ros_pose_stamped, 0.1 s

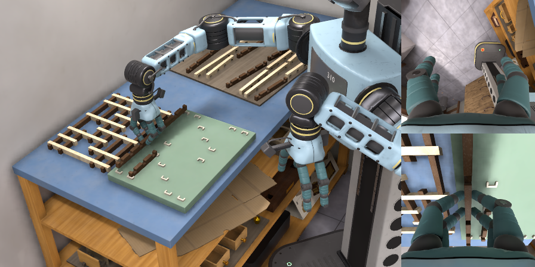R 563 -251 857, 0 0 -100, -63 78 0, 6, tips 18 -11 130, 19 11 130, -19 11 131, -19 -11 131. L 342 330 1086, 0 0 -100, 0 -100 0, 112, tips 19 65 131, 19 -65 131, -19 -65 131, -19 65 131. Base. Camera 770 1152 1911, -20 -77 -60, -95 29 -6
right_pose: {position: {x: 0.5634, y: -0.2512, z: 0.8573}, orientation: {x: -0.334, y: 0.943, z: 0.002, w: 0.001}}
right_gripper: {position: 0.0063}
right_thumb: {thumb_x: 0.0182, thumb_y: -0.0113, thumb_z: 0.1300}
right_index: {index_x: 0.0186, index_y: 0.0112, index_z: 0.1303}
right_middle: {middle_x: -0.0186, middle_y: 0.0110, middle_z: 0.1308}
right_ring: {ring_x: -0.0186, ring_y: -0.0113, ring_z: 0.1307}
left_pose: {position: {x: 0.3417, y: 0.3296, z: 1.0858}, orientation: {x: 1.000, y: 0.000, z: -0.001, w: 0.000}}
left_gripper: {position: 0.1117}
left_thumb: {thumb_x: 0.0186, thumb_y: 0.0651, thumb_z: 0.1311}
left_index: {index_x: 0.0186, index_y: -0.0650, index_z: 0.1311}
left_middle: {middle_x: -0.0186, middle_y: -0.0650, middle_z: 0.1311}
left_ring: {ring_x: -0.0186, ring_y: 0.0651, ring_z: 0.1311}
base: {forward: 0.0000, left: 0.0000, turn_left: 0.000}

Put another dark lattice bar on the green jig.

right_pose: {position: {x: 0.5631, y: -0.2511, z: 0.8557}, orientation: {x: -0.334, y: 0.943, z: 0.002, w: 0.001}}
right_gripper: {position: 0.0000}
right_thumb: {thumb_x: 0.0179, thumb_y: -0.0011, thumb_z: 0.1259}
right_index: {index_x: 0.0196, index_y: -0.0066, index_z: 0.1215}
right_middle: {middle_x: -0.0176, middle_y: -0.0080, middle_z: 0.1209}
right_ring: {ring_x: -0.0176, ring_y: 0.0077, ring_z: 0.1216}
left_pose: {position: {x: 0.3418, y: 0.3294, z: 1.0858}, orientation: {x: 1.000, y: 0.000, z: -0.001, w: 0.000}}
left_index: {index_x: 0.0186, index_y: -0.0651, index_z: 0.1310}
left_middle: {middle_x: -0.0186, middle_y: -0.0651, middle_z: 0.1311}
left_ring: {ring_x: -0.0186, ring_y: 0.0651, ring_z: 0.1310}
base: {forward: 0.0000, left: -0.0001, turn_left: 0.000}
